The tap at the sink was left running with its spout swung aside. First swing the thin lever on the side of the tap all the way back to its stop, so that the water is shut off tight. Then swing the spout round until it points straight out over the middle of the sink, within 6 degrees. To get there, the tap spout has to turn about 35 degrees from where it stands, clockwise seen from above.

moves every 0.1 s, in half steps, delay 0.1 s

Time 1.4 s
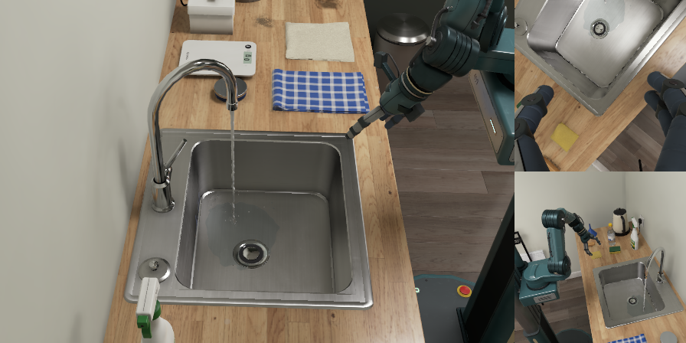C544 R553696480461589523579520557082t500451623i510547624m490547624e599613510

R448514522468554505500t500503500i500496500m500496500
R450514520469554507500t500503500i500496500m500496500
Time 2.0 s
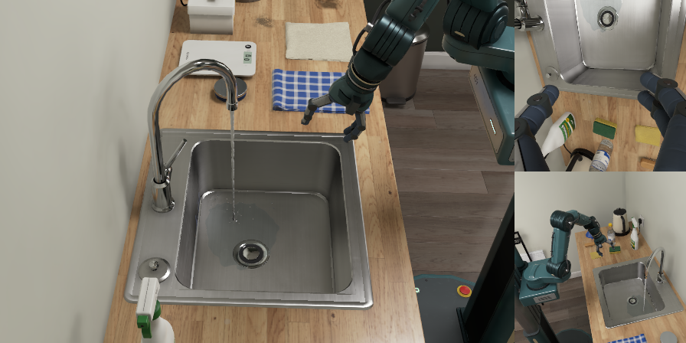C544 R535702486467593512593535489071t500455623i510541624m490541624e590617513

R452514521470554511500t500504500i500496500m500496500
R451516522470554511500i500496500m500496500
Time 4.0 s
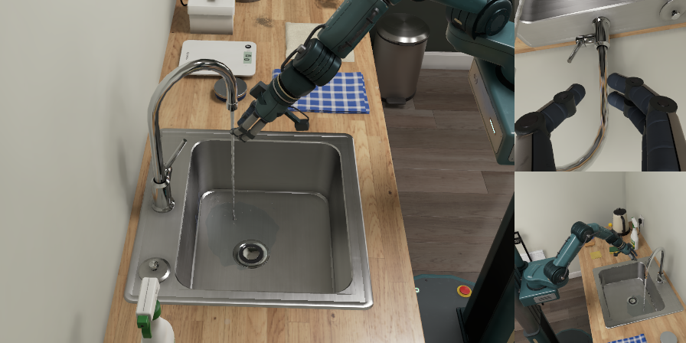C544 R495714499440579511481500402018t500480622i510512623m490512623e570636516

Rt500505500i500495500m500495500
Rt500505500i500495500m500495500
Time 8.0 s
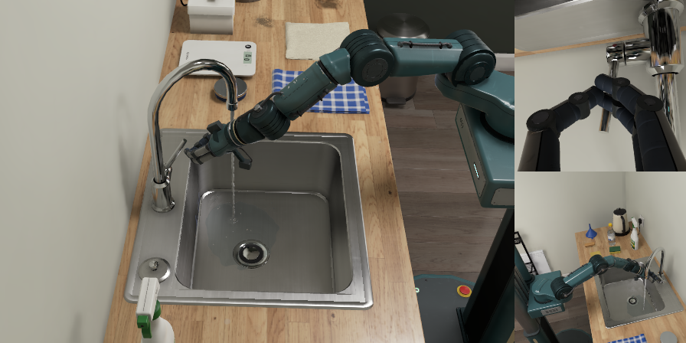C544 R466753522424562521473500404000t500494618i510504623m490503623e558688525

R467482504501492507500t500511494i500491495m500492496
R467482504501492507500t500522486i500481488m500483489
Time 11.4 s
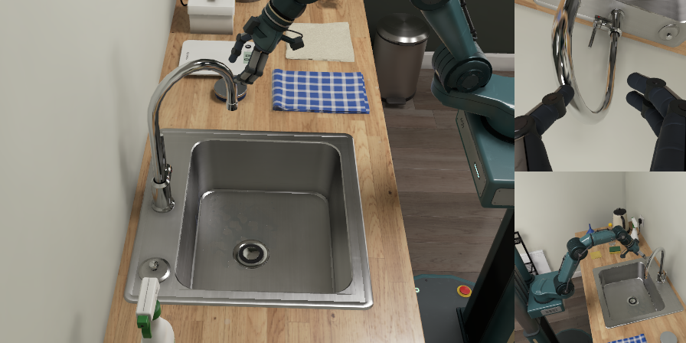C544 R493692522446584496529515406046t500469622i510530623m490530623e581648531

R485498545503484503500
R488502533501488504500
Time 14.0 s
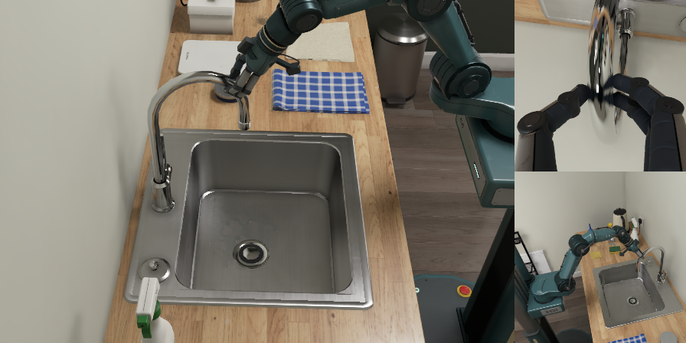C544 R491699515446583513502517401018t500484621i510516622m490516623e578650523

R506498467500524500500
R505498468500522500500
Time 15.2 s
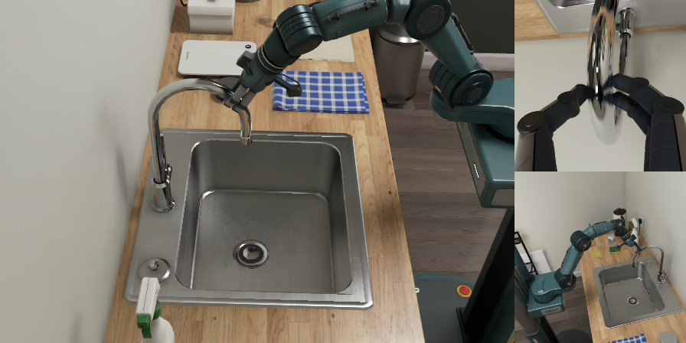C544 R492699505450583525480517403019t500483622i510517623m490516623e575652512

R515494503t500497500i500503500m500503500
R523488502t500496500i500504500m500505500
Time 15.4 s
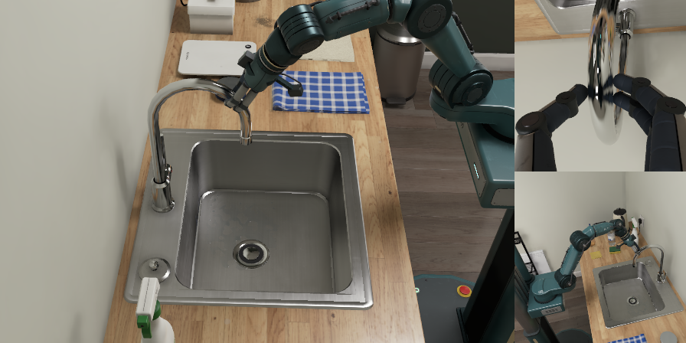C544 R493699505450583525480517403022t500482622i510518623m490518623e575651512

R531484503t500487500i500513500m500514499
R545480502t500480500i500521500m500521499
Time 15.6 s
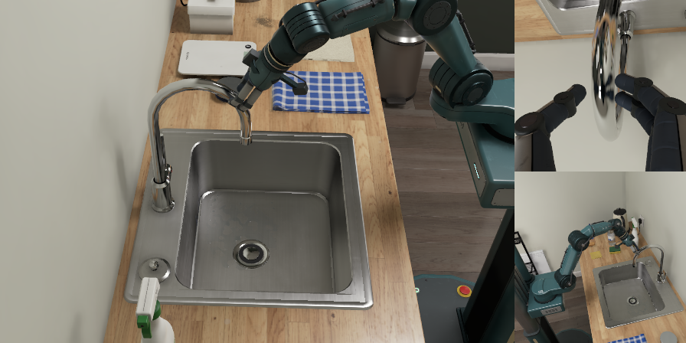C544 R495698505450583525480517403027t500479622i510520623m490521623e577650512

R560472500t500480500i500520500m500519500
R570466500
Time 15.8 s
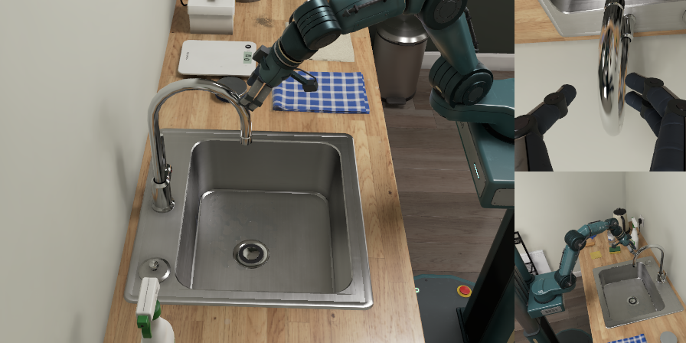C544 R501695505450583525480517403051t500467622i510532623m490533623e581648513

R574466502
R572468500
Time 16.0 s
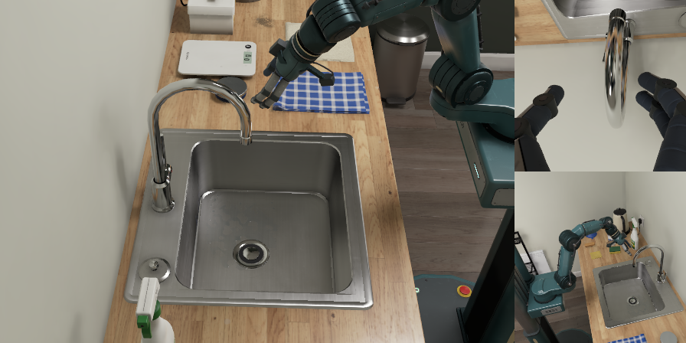C544 R508691505449583525480517403067t500459622i510540623m490540623e588645515

R567468500
R557472500m500501500
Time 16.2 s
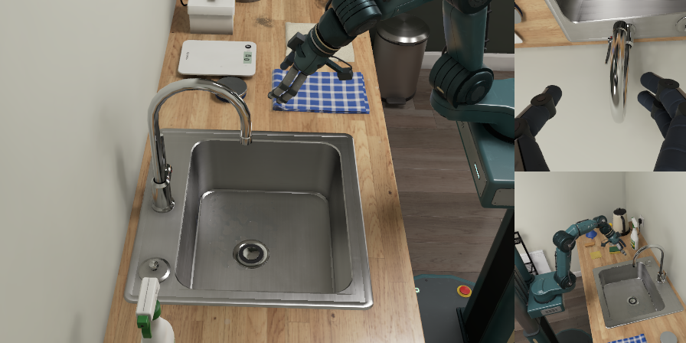C544 R516688505449583525480517403069t500458622i510541623m490541623e595642518

R547478501
R532486502
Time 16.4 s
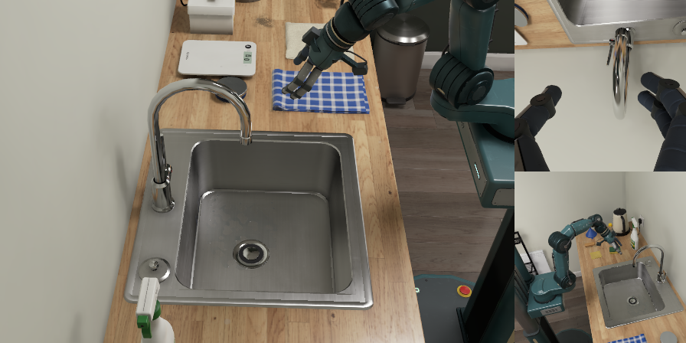C544 R522685505449583525480517403069t500458622i510542623m490541623e600641519

R520492502
R510494502
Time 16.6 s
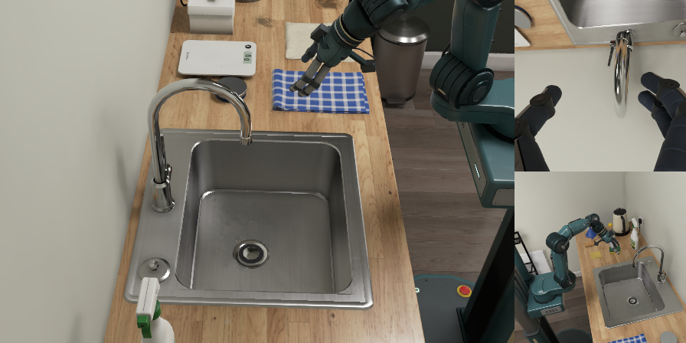C544 R525684505449583525480517403070t500458622i510542623m490542623e603641520

hold
hold
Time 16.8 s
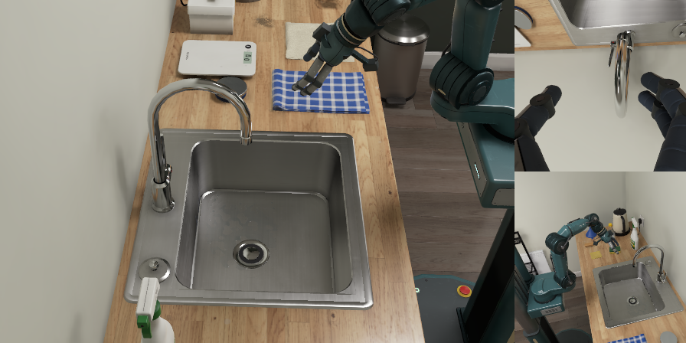C544 R525683505450583525480517403070t500458622i510542623m490542623e603641521

R504500502
hold
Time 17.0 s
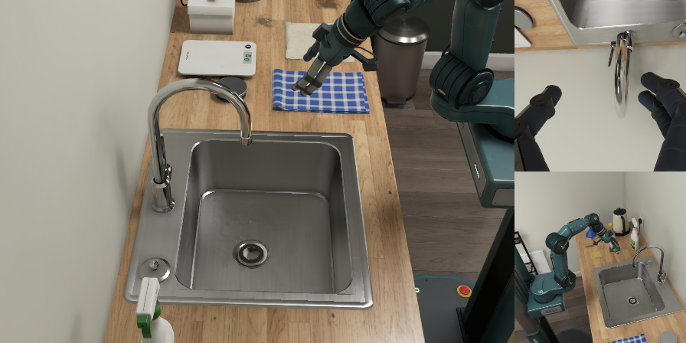C544 R525684505450583525480517403070t500458622i510542623m490542623e603641521

hold
hold
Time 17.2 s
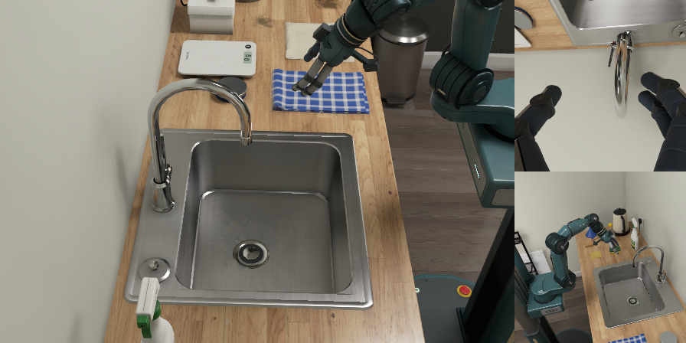C544 R526684505450583525480517403070t500458622i510542623m490542623e603641521

hold
hold
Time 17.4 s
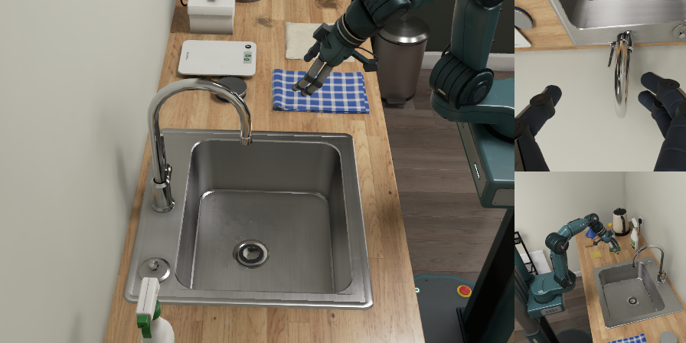C544 R526684505450583525480517403070t500458622i510542623m490542623e603641521

R503498503
hold
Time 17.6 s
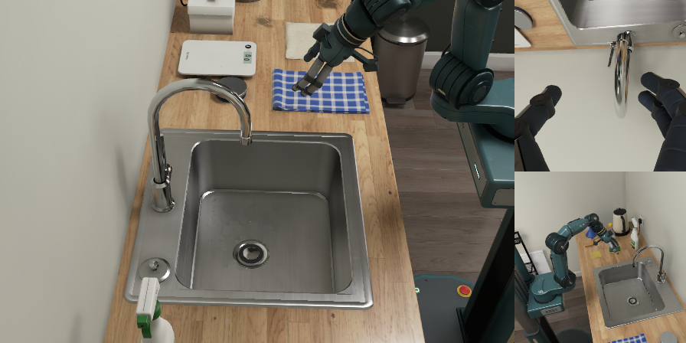C544 R526684505450583525480517403070t500458622i510542623m490542623e603641521

hold
hold
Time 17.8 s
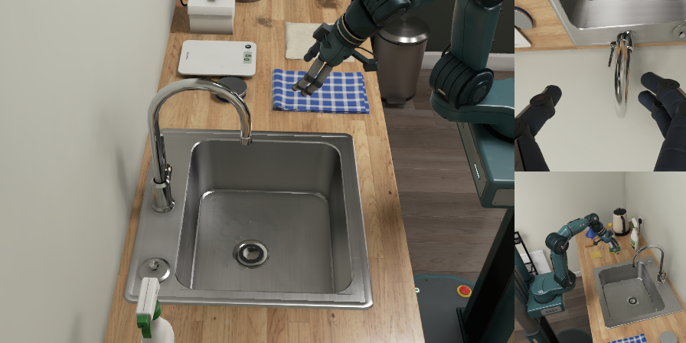C544 R526684505450583525480517403070t500458622i510542623m490542623e603641521

hold
hold
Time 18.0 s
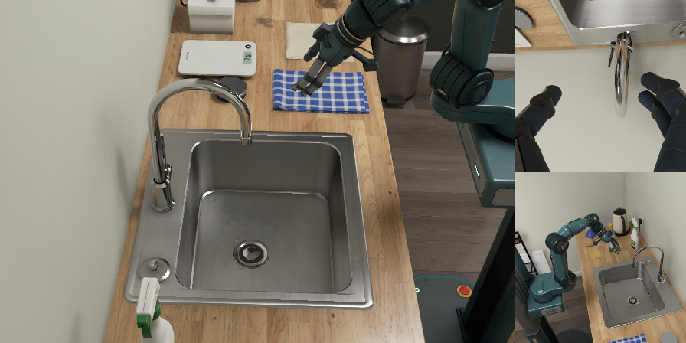C544 R526684505450583525480517403070t500458622i510542623m490542623e603641521

hold
hold
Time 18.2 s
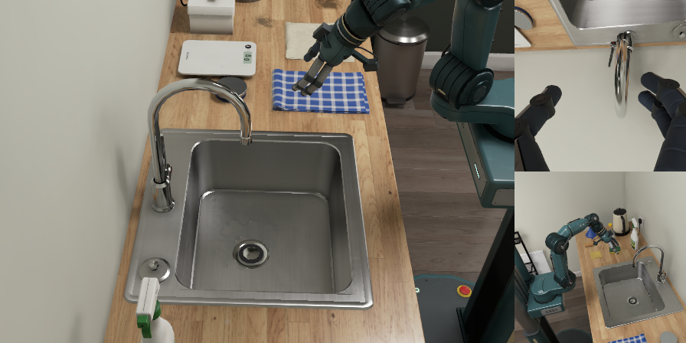C544 R526684505450583525480517403070t500458622i510542623m490542623e603641521

done
